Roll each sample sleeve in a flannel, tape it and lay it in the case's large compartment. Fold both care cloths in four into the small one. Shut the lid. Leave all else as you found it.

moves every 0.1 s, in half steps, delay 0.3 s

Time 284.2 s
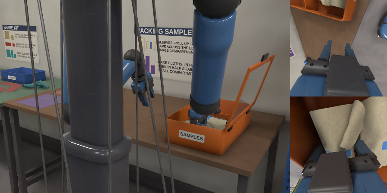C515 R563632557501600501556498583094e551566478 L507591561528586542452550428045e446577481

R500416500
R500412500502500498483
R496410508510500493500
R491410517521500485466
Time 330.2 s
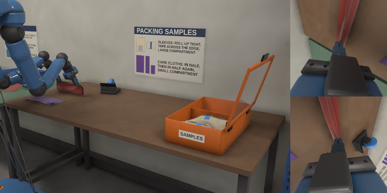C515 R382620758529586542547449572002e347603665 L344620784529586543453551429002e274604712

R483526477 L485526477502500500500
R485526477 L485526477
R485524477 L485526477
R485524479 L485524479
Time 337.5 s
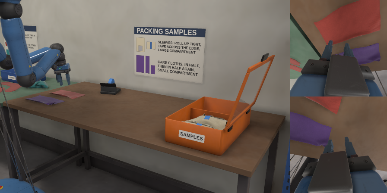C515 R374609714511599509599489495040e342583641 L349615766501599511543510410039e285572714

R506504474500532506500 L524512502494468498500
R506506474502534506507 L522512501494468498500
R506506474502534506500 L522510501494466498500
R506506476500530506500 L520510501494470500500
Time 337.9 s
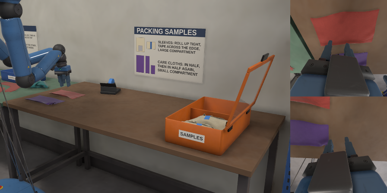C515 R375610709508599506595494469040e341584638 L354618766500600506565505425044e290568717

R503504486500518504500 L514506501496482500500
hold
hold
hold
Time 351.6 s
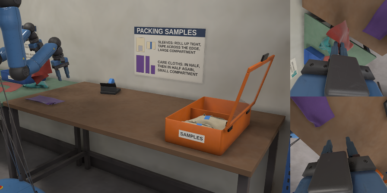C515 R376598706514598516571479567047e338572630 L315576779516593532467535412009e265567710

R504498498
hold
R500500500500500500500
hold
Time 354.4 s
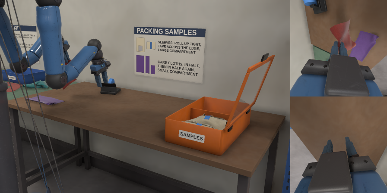C515 R446596660514597519554476581044e402572584 L377574733522592533450540423009e326568662

B499445500
B499447500
B499449500
B499452500
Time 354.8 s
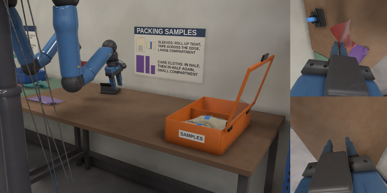C515 R467596645514597519554476581044e424572569 L399574718522592533450540423009e348568647

B499456501
B499459501
B499463500
B500468500
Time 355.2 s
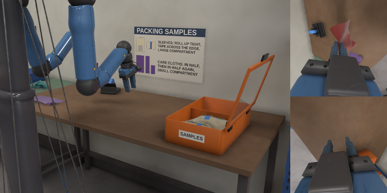C515 R486597632514597519554476581044e443572556 L418574705522592533450540423009e367568634

B500473500
B500478500
B499483500
B500488500
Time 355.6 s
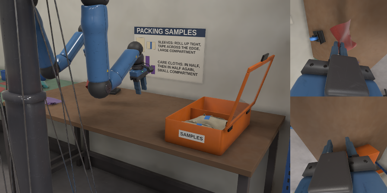C515 R500597622513597520554476581044e457572547 L432574696521592534450540423009e381568625

B500493500
hold
hold
hold
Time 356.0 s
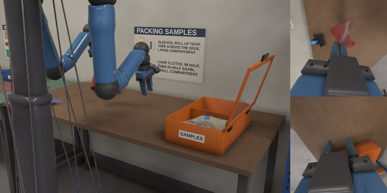C515 R507597618513597519554476581044e463572542 L438574691521592534450540423009e387568620

hold
hold
hold
hold
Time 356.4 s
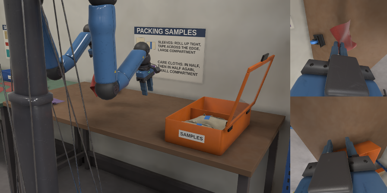C515 R507596618514597519554476581044e464572542 L438574691522592533450540423009e388568620

hold
hold
hold
hold
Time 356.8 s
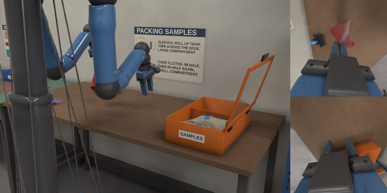C515 R507596618514597519554476581044e464572542 L439574691522592533450540423009e388568620

hold
hold
hold
hold
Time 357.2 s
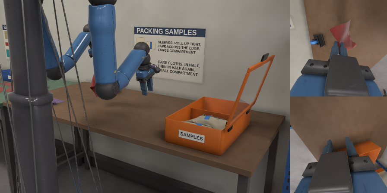C515 R507596618514597519554476581044e464572542 L438574691522592533450540423009e388568620

hold
hold
hold
hold
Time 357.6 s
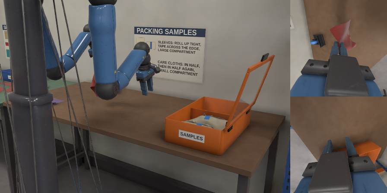C515 R507596618514597519554476581044e464572542 L438574691522592533450540423009e388568620

hold
hold
hold
hold
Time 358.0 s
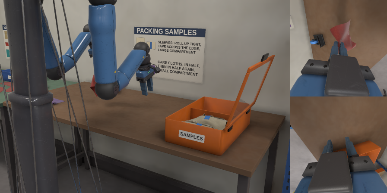C515 R507596618514597519554476581044e464572542 L438574691522592533450540423009e388568620

hold
hold
hold
R504498496 L513518489496500502500
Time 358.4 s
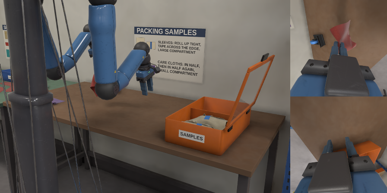C515 R507596618514597519554476581044e464572542 L438574691522592533450540423009e388568620

R508498493 L527536478494500504500
R510498493 L532542472494500506500
R512498493 L532542472492502505500
R512498493 L532542472492502503500
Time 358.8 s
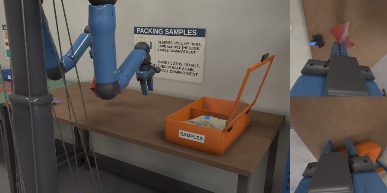C515 R508596617514597519554476581044e464572542 L440577689521593532450538422009e388568619

R510498493 L530542472494500504500
R510496493 L528542470494500504500
R511496491 L528540470494500504500
R511498491 L528540470492500503500
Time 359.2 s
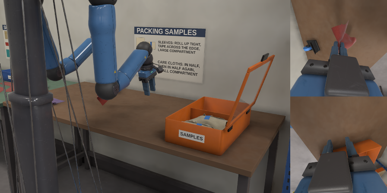C515 R510596616513597519554476581044e464572542 L448587683517595526448532421009e389569617

R510498493 L530540470492500503500
R510498493 L530538470494500504500
R510498493 L528538470494500506500
R510498493 L526538472494500506500
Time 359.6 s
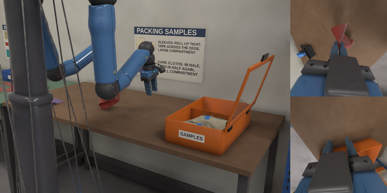C515 R513595614514597519554476581044e464572542 L454596677514597521447525419009e390569615

R510496493 L528536472494500504500
R510496493 L528536472494500504500
R510498493 L528534474494500504500
R510498493 L528534474494500502500
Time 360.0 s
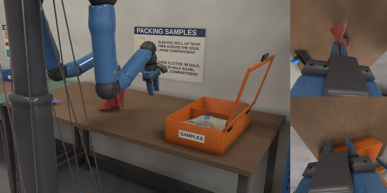C515 R515595612513597519554476581044e464572542 L460605670510598517446519418009e392568614

R512498493 L526534474494500502500
R512498493500502500500 L526534474494500504500
R511498491 L528532474494500504500
R509498491 L528532474496500502500
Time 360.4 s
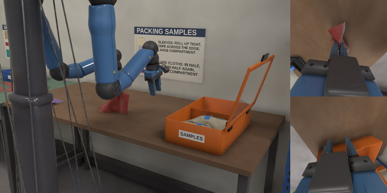C515 R517595611513597519554476581044e465572542 L467613664508599512446514417009e395568614

R510498493 L526532476496500502500
R510496493 L523528477494500504500
R508496493 L523528477494500504500
R506498496 L523528477
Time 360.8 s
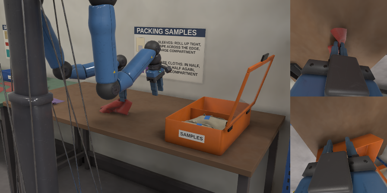C515 R520594609514597519554476581044e465572543 L473621658505600508445510417009e399567615

L523526479498500500500
L523526479498500502500
L521524481498500502500
L521524481498500500500
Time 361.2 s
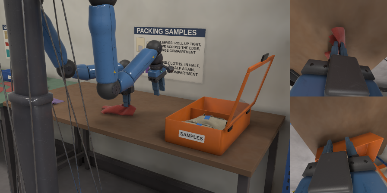C515 R522594608514597519554476581044e465572543 L478627653503600505445506417009e404565615

L521524481496500500500
L521522483
L521520483498500502500
L519520483498500502500
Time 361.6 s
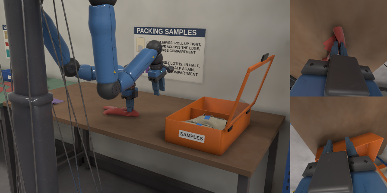C515 R522594608514597519554476581044e466572543 L483633649502600503445504416009e409563615

L517518485
L511510491
hold
L500500500
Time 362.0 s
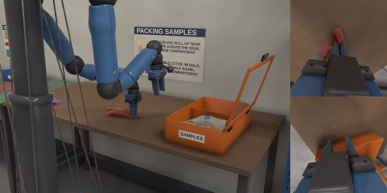C515 R522594608514597519554476581044e465572543 L487638645501600501445501416009e414560616

hold
L500500500498500500510
L500500500500500500505
hold
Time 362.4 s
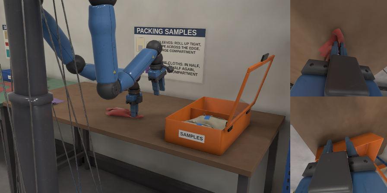C515 R522594608514597519554476581044e465572543 L488639645501600501445501416009e416559616

hold
hold
hold
L500500500498500500497
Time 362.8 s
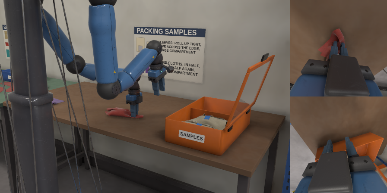C515 R522594608514597519554476581044e465572543 L488639645501600501445501417018e416559616

hold
L500498500500500500515
hold
L500498500500500500528
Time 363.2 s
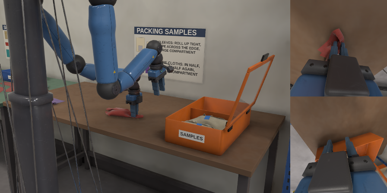C515 R522594608514597519554476581044e465572543 L488639645501600500445501416012e416559616

L500496500
L500488500
L496464502
L492438503
L488422505
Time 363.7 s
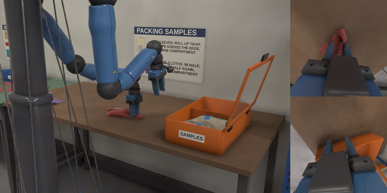C515 R522594608514597519554476581044e465572543 L488638645501600501445501416039e416559616

L483418509
L481434513502500500500
L479456515504500500500
L477466519504500498500
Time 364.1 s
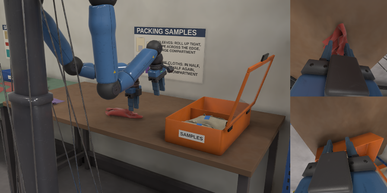C515 R522594608514597519554476581044e466572543 L487626645501600501445501416040e412561615

L473468522504500498497
L466472528
L464474532502500498500
L462476534504500496500
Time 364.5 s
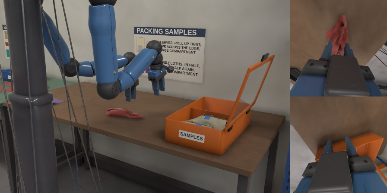C515 R522594608514597519554476581044e465572543 L483614649502600503445504417040e408563615

L458476537504500498500
L453478541504500498500
L451480545504500498500
L445484547504500498500
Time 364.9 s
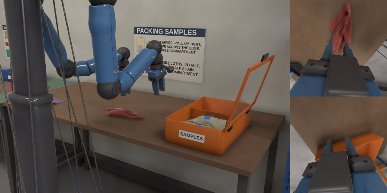C515 R522594608514597519554476581044e465572543 L475608656504600505445507417037e403565616

L443488550504500498497
L438490554504500498500
L434490558504498498500
L432492562504498498500
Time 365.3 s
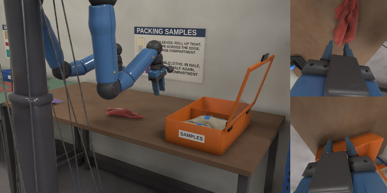C515 R522594608514597519554476581044e465572543 L464604665506599508445510417037e397567616

L434496558504500498500
L460500536
hold
hold
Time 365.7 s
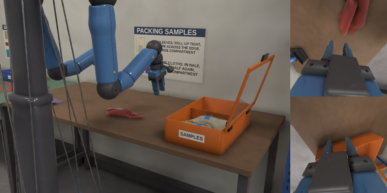C515 R522594608514597519554476581044e465572543 L449602678508599511446513417034e391568618

hold
L500498500
hold
R498500500 L500498500
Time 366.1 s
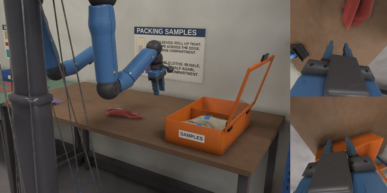C515 R522594608514597519554476581044e465572543 L444602683508599512446514417034e389568618

hold
hold
hold
R474504532498486498500 L482502501500492500500
